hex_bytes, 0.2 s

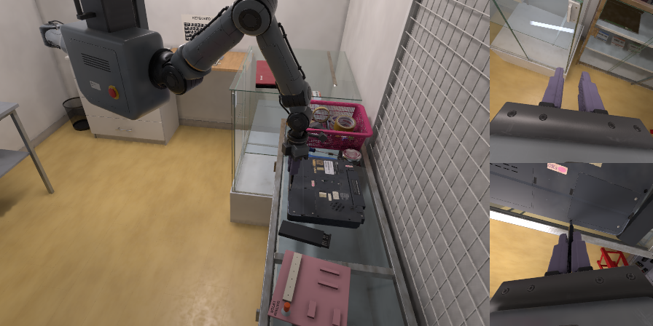R 184 677 858, 0 100 0, 31 0 -95, 9. L -384 593 1592, 74 67 3, 4 0 -100, 26. Base. Camera 1758, 1 60 80, 100 -2 0

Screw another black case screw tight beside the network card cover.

7FB80B8018047FE2A8FF1800800800800800800B80800800800
